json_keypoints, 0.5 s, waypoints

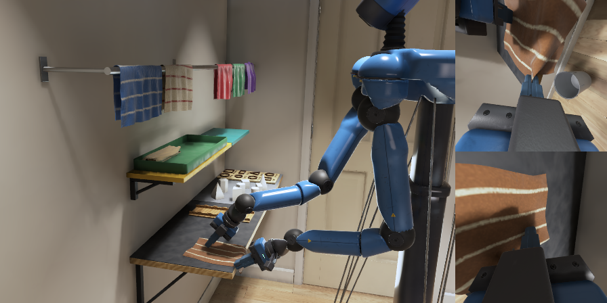R 630 51 779, 62 -1 -79, 79 -2 62, 0. L 487 165 771, 85 -2 -53, -53 1 -85, 3. Base. Camera 213 1439 1468, 24 -95 -22, -97 -25 2
{"right": {"points": [555.5, 53.0, 873.7, 621.8, 51.7, 773.2, 637.6, 51.3, 785.6]}, "left": {"points": [384.8, 167.0, 834.3, 480.9, 165.1, 761.6, 492.8, 164.9, 780.9]}, "base": [0.0, 0.0, 0.000]}

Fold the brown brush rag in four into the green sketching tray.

{"right": {"points": [565.0, 53.8, 872.7, 631.3, 52.5, 772.2, 647.0, 52.1, 784.6]}, "left": {"points": [384.0, 153.9, 848.4, 480.6, 152.0, 776.5, 491.1, 151.8, 793.5]}}
